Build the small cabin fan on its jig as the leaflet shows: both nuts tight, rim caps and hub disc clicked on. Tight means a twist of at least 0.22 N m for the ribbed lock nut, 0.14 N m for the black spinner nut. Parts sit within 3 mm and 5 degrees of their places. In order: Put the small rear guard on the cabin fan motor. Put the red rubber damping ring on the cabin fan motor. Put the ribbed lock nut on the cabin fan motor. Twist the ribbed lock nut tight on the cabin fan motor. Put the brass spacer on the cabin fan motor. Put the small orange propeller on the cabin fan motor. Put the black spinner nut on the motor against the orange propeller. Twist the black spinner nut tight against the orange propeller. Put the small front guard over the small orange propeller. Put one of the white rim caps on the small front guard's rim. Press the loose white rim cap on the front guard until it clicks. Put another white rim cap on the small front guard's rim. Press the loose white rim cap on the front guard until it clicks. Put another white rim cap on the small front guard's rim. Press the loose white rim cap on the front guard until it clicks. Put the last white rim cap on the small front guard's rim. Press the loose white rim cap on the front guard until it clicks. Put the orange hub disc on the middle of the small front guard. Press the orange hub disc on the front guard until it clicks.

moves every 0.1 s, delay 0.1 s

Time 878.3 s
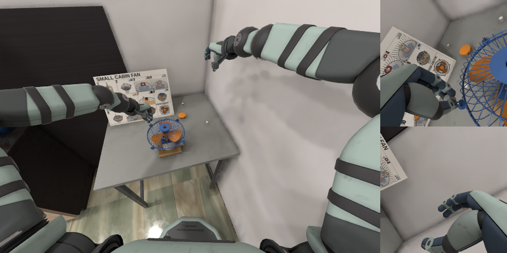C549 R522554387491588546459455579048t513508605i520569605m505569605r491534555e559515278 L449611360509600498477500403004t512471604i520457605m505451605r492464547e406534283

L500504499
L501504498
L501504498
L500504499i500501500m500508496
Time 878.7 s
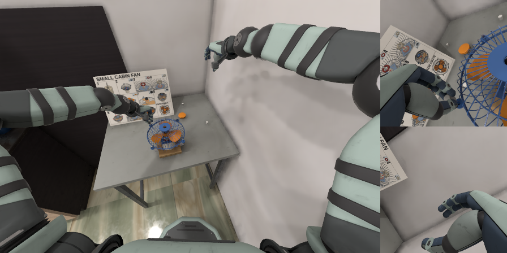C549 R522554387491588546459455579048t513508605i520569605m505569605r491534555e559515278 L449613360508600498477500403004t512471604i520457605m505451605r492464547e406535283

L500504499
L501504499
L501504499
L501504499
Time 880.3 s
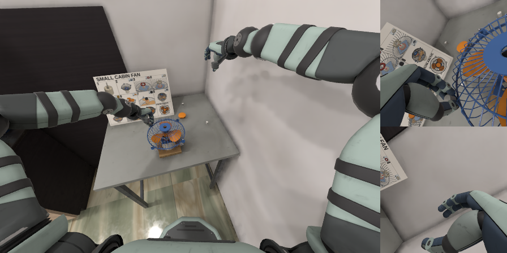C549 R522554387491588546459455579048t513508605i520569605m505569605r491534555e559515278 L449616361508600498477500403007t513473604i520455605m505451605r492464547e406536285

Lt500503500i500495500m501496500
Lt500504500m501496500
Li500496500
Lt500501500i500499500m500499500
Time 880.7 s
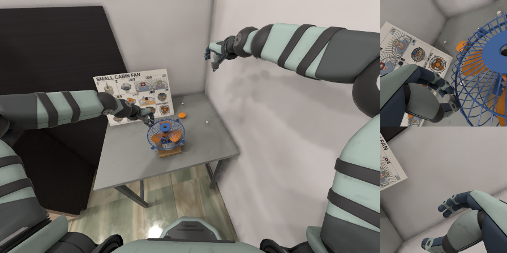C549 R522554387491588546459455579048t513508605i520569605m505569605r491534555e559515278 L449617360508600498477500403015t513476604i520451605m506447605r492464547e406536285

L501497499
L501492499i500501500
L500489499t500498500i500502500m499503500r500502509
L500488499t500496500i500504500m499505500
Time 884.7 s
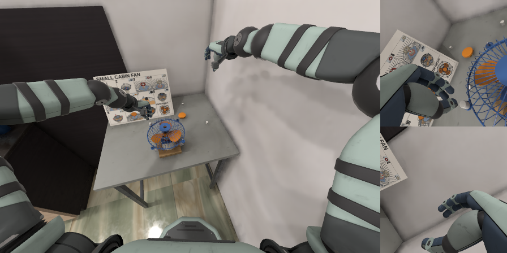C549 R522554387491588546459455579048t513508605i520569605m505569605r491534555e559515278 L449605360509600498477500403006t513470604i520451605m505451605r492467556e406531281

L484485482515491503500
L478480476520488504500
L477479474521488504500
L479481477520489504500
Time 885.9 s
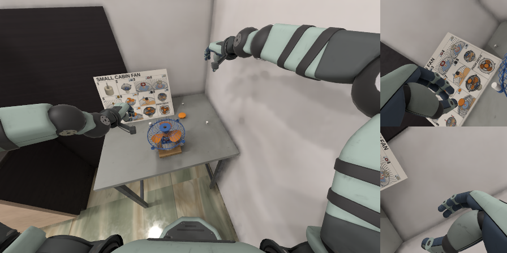C549 R522554388491588546459455579048t513508605i520569605m505569605r491534555e559515279 L435595349497592539499539408006t513470604i520451605m505451605r492467556e393530262

R501520499e500522502 L501519499e501520502
R501525499e500524503 L501525499e500523503
R501526499e500524503 L501526499e500523504
R501523499e500523502 L500522499e500522502
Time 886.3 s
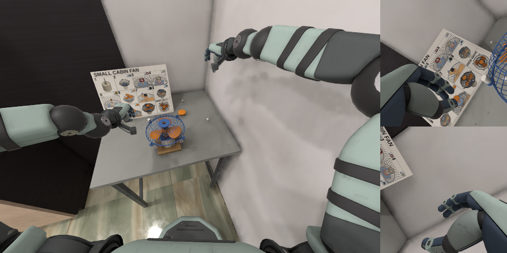C549 R522555388491588546459455579048t513508605i520569605m505569605r491534555e559514279 L435596349497592539499539408006t513470604i520451605m505451605r492467556e393530263

R501519498e500522502 L500519498e501521501
R501519498e499522502 L501519498e501521502
R501516498e499522501 L501516499e501520501
R501509499e499517501 L501509499e502514499
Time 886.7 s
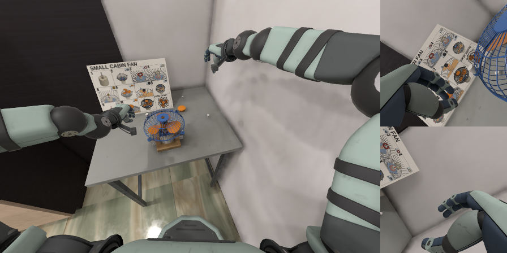C549 R522556388491588546459455579048t513508605i520569605m505569605r491534555e559514279 L435596349497592539499539408006t513470604i520451605m505451605r492467556e393530263

Le502505500
hold
hold
hold
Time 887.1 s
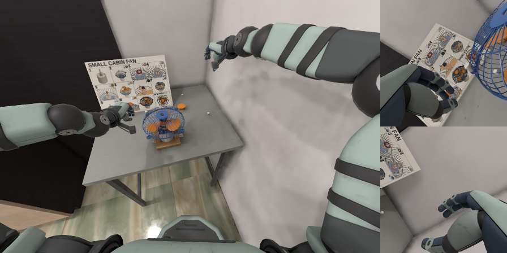C549 R522554388491588546459454579048t513508605i520569605m505569605r491534555e559515279 L435594349497592539499539408006t513470604i520451605m505451605r492467556e393530262

L496502505499510506500t500502500i500499500m500498500
L492504510499520511500t500505500i500495500m500495500
L490506512499525512500t500508500i500492500m500492500
L492506513500525512500t500509500i500490500m500491500
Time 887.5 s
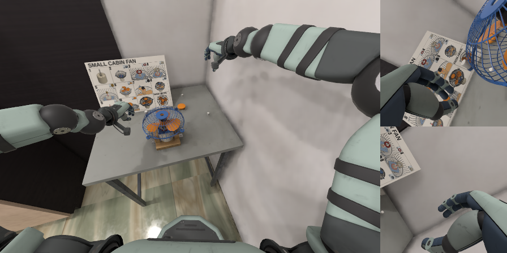C549 R522554388491588546459455579048t513508605i520569605m505569605r491534555e559515279 L433596352495592539478537410011t513473604i520449605m505448605r492467556e388535260

L496506514500525513500
L500507515499525513500
L505511518496525510500
L511513522492524507500
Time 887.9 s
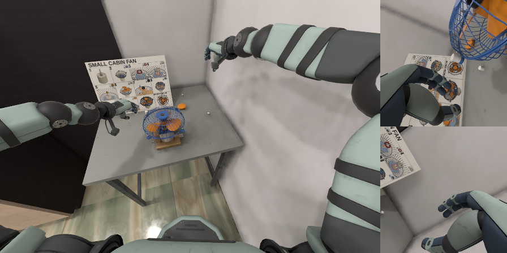C549 R522554388491588546459455579048t513508605i520569605m505569605r491534555e559515279 L432599358493591540441529425027t513480604i520440605m505441605r492467556e386540262

L519515524487523505500
L526516525484523503500
L531518524483522502500
L531518523483521501500
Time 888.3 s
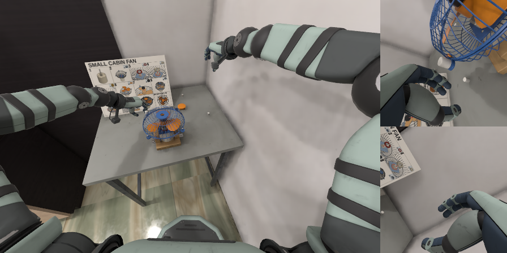C549 R522554388491588546459455579048t513508605i520569605m505569605r491534555e559515278 L441607369499598520415510448027t513481604i520440605m505441605r492467556e403539284

L528518521485519501500
L525518520486518501500
L522520518490513501500
L518524517
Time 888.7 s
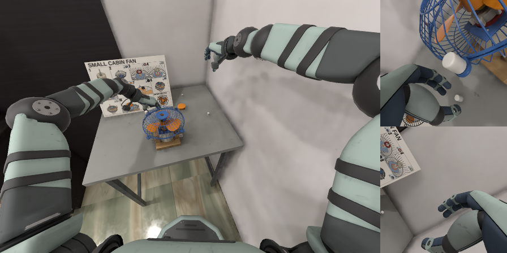C549 R522554387491588546459455579048t513508605i520569605m505569605r491534555e559515278 L451614377500600501405500469027t513481604i520440605m505441605r492467556e418548299

L511523514500501500500
L504519510
L501512506
hold
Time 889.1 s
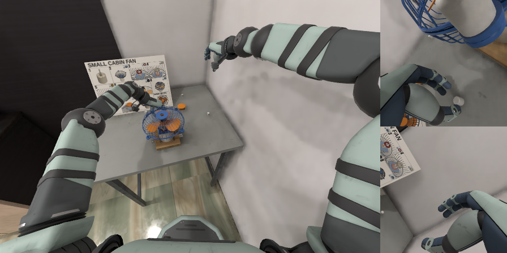C549 R522554387491588546459455579048t513508605i520569605m505569605r491534555e559515278 L454623383500600499404500471027t513481604i520440605m505441605r492467556e429562306

L500500499
hold
L500499498
L501503498
L503508499
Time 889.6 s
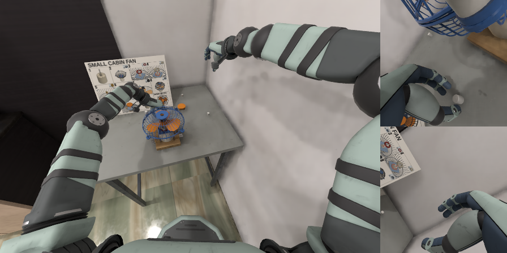C549 R522554387491588546459455579048t513508605i520569605m505569605r491534555e559515278 L454624384500600500404500471027t513481604i520440605m505441605r492467556e430565307

L503511499
L502511498
L501507498
hold
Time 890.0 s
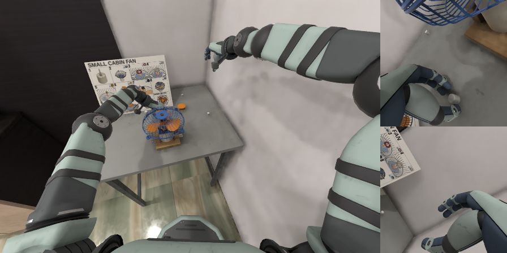C549 R522554387491588546459455579048t513508605i520569605m505569605r491534555e559515278 L455628384500600500404500471027t513481604i520440605m505441605r492467556e431568307

hold
hold
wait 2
L500499496
hold
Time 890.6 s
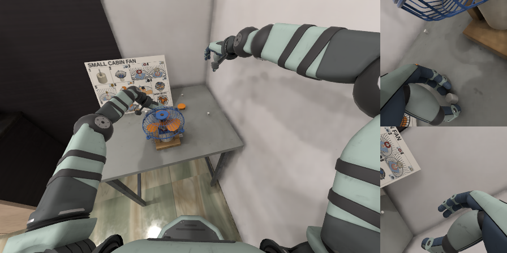C549 R522554387491588546459455579048t513508605i520569605m505569605r491534555e559515278 L455629384500600500404500471027t513481604i520440605m505441605r492467556e431569307

L500499497
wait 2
Lt500499500i500501500m500502500
Lt500496500i500504500m500505500
hold
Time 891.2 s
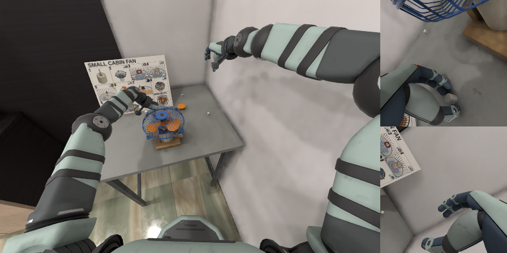C549 R522554387491588546459455579048t513508605i520569605m505569605r491534555e559515278 L455629384500600500404500471027t513480604i520440605m505441605r492467556e431568307

Li500504500m500505500
Lt500497500i500504500m500505500
Lt500497500i500504500m500505500
Li500504500m500505500
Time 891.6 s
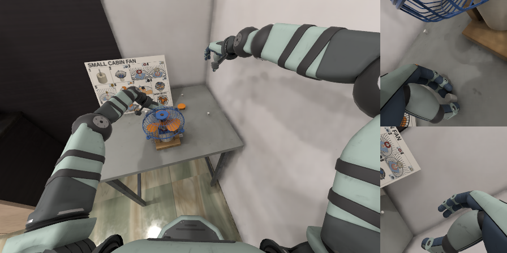C549 R522554387491588546459455579048t513508605i520569605m505569605r491534555e559515278 L455629384500600500404500471018t513477604i520445605m505447605r492467556e431568307

Lt500497500i500504500m500505500
Lt500497500i500504500m500505500
Lt500497500i500505500m500505500
Lt500496500i500505500m500505500
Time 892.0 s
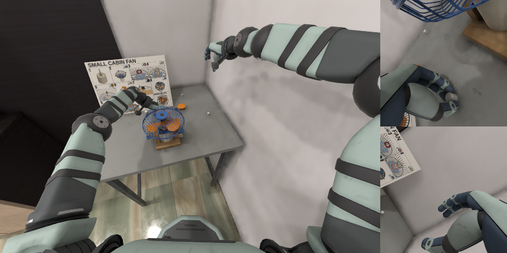C549 R522554387491588546459455579048t513508605i520569605m505569605r491534555e559515278 L455629384500600500404500471009t513473604i520450605m505453605r492467556e431568307

Lt500501500m501500500
Lt500495498i499502499m500502498r500500499
Lt501489496i499503498m500504497r500500498
Lt502484495i498504498m499506497r500500497
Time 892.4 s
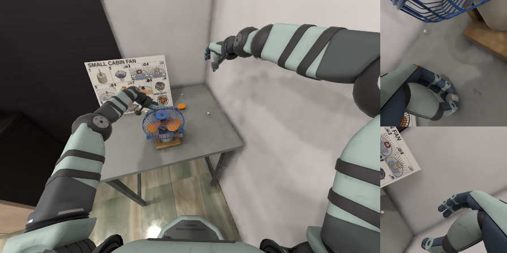C549 R522554387491588546459455579048t513508605i520569605m505569605r491534555e559515278 L455629384500600500404500471007t513474605i520453606m505455605r492467556e431568307

Lt501486496i499506498
Lm500506497r500500498
Lt501489496i499508497r500500498
Li498507497r500500498
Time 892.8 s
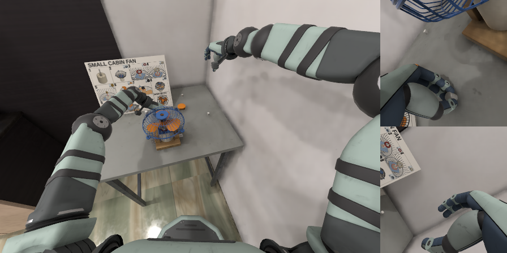C549 R522554387491588546459455579048t513508605i520569605m505569605r491534555e559515278 L455629384500600500404500471004t513471604i520452605m505455605r492466552e431568307

Lr500500498
hold
L501497498r500500498
L501488497
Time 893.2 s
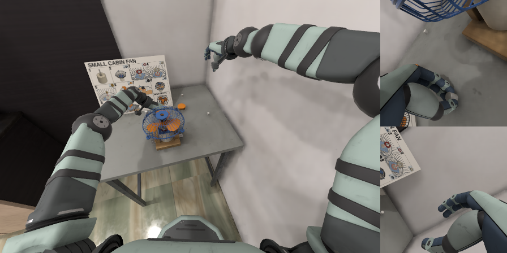C549 R522554387491588546459455579048t513508605i520569605m505569605r491534555e559515278 L455629384500600500404500471005t514471604i520452605m506455605r492466550e431568307

L501476497501499500500
L502463494504497499500r500499498
L506454490507495498500
L509448486511493497500
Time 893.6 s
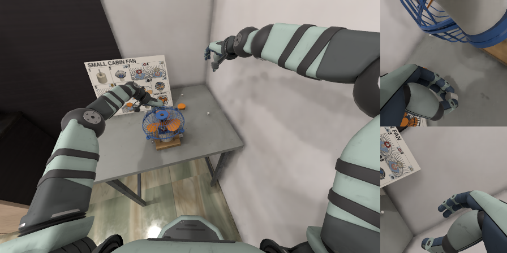C549 R522554387491588546459455579048t513508605i520569605m505569605r491534555e559515278 L455621383500600502405501469005t514471604i520452605m506455605r492466549e427559305

L511446484513492497500e473457472
L512446483514492497500r500499500
L514447481514492497500
L519452477513492496500
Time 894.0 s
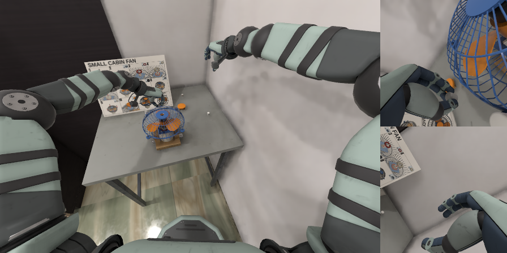C549 R522554387491588546459455579048t513508605i520569605m505569605r491534555e559515278 L461595377504597523410513459005t514471604i520452605m506455605r492465547e414536290

L523459470509491497500
L528470464498491499500
L532481460489491500500
L535493457484490500500
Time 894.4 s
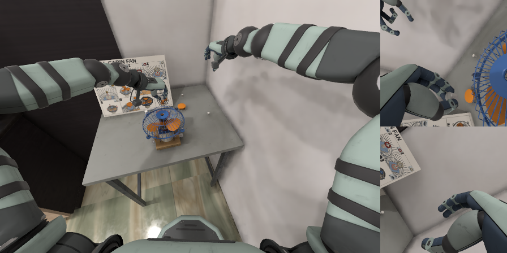C549 R522554387491588546459455579048t513508605i520569605m505569605r491534555e559515278 L469581366503595531415519450005t514471604i520452605m506455605r492465547e411527281

L534501456483490500500
L531506458483491500500t499488497r499499499e515490500
L529509461486492500500e513494502
L523514468491495500500
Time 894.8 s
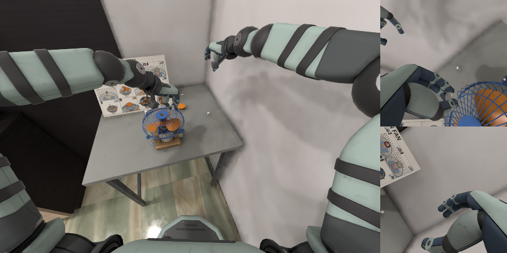C549 R522554388491588546459455579048t513508605i520569605m505569605r491534555e559515278 L483581348500600508423505436005t514471604i520452605m506455605r492464547e417520278

L518518475496498500500
L513517482
L508514488
L504508494
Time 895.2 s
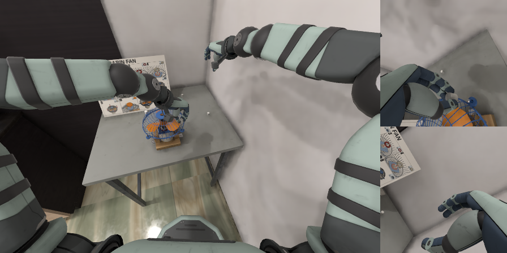C549 R522554388491588546459455579048t513508605i520569605m505569605r491534555e559515278 L491588337500600500427500432005t513471604i520452605m506455605r491464546e421519278

hold
hold
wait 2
Lt501487495i499506498m499507497
L500500500
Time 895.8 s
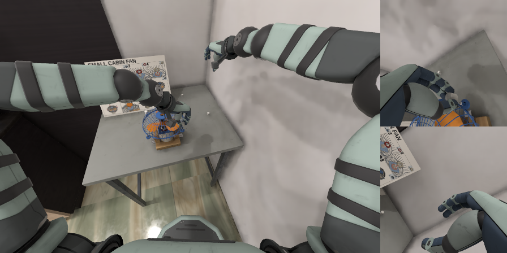C549 R522554388491588546459455579048t513508605i520569605m505569605r491534555e559515278 L492590336500600500427500432005t513471604i520452605m506455605r491464546e421519279

hold
hold
L499500499
L498504498
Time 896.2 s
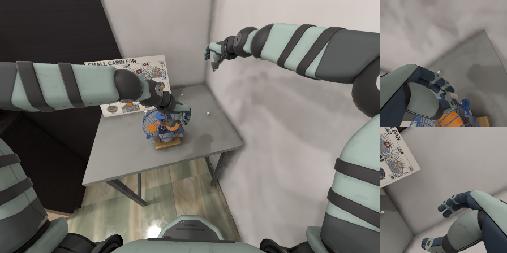C549 R522554388491588546459455579048t513508605i520569605m505569605r491534555e559515278 L492590336500600500427500432004t513471604i520452605m505455605r491464546e421520279

L496508497
L497506497
hold
hold
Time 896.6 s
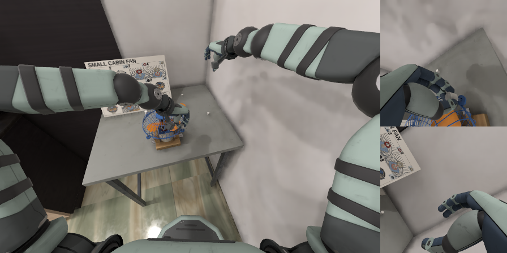C549 R522554388491588546459455579048t513508605i520569605m505569605r491534555e559515278 L491592335500600500427500432004t513471604i520452605m505455605r491464546e420520279

hold
L500500499
L500502500
L500504500
L500505499
L500505498
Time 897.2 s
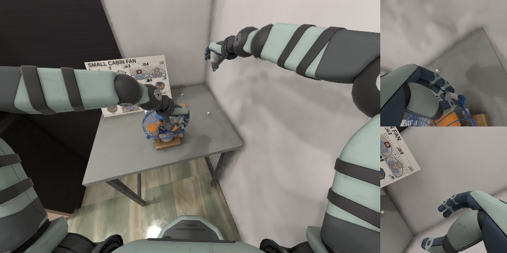C549 R522554388491588546459455579048t513508605i520569605m505569605r491534555e559515278 L491594336500600500427500432004t513471604i520452605m505455605r491464546e420521280

L500505499
L500505499
L500505499
hold
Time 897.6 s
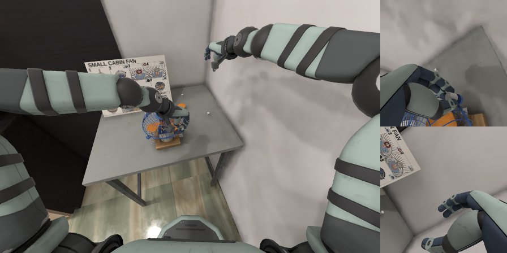C549 R522554388491588546459455579048t513508605i520569605m505569605r491534555e559515278 L491596336500600500427500432004t513471604i520452605m505455605r491464546e420522281

L500501499
hold
hold
Lt500494498i499503499m500504498
Lt500499500i500499500m500501500
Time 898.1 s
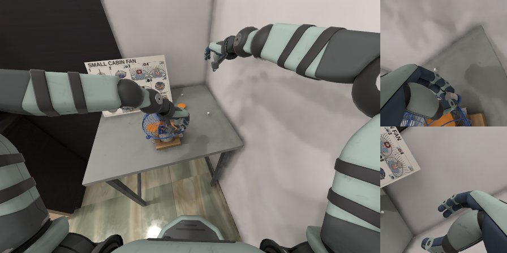C549 R522554388491588546459455579048t513508605i520569605m505569605r491534555e559515279 L491596336500600500427500432005t513471604i520452605m505455605r491464546e420522281

Lt500501500m500499500
Li500499500
Lt500500499i500499500m500499500
Lt500501500i500499500m500498500
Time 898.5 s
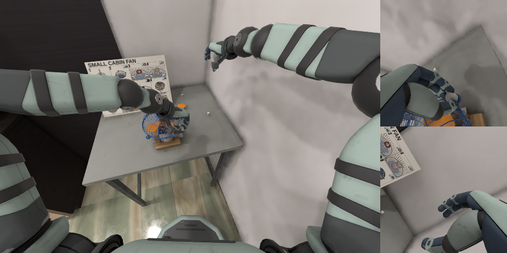C549 R522554388491588546459455579048t513508605i520569605m505569605r491534555e559515278 L491596336500600500427500432008t513473604i520450605m505454606r491464546e420522281

Lt500503500i500496500m500496500
Lt500504500m500495500
Lt500502500i500498500r500500501
Lm500495500r500501504
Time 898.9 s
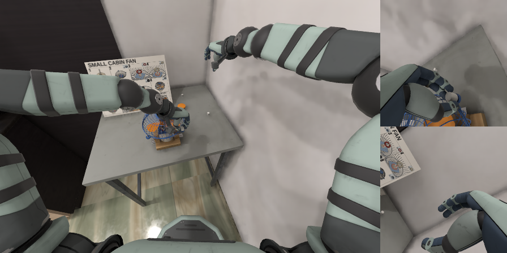C549 R522554388491588546459455579048t513508605i520569605m505569605r491534555e559515278 L491597336500600500427500432015t513476604i520447605m505450606r491464547e420522281

L500496499t500499500m500497500r501503505
L500492499r501502506
L501488499t500497501i500503500m500506500r501501506
L501488498t500496501i500505500m500506500r500500504
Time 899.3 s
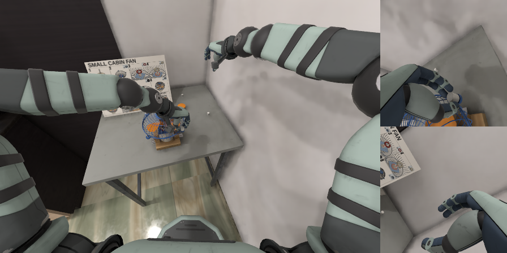C549 R522554387491588546459455579048t513508605i520569605m505569605r491534555e559515278 L491595336500600500427500432016t513476604i520447605m506446606r492466551e420521281

L500491498t500496500i500505500m500506499
L500496498t500494500i500505500m500506500
L501499499t499494500i500505500m500506500
L501500498i500506500m500505500
